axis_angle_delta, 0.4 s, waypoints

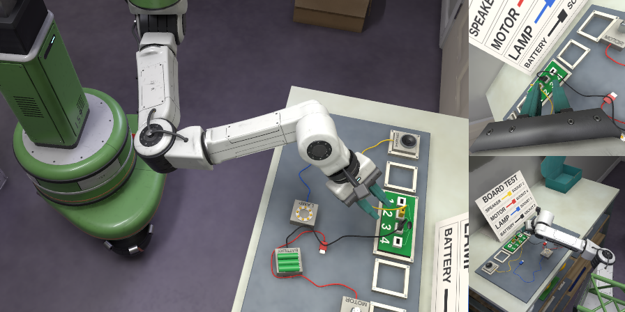R 871 -434 136, 66 -18 -73, -62 -68 -39, 25. Camera 652 -948 1075, -8 54 -84, 99 13 -2

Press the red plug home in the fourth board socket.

position: -1.7 -0.9 0.2; rotation: 0.54 -0.04 -0.84 43.9
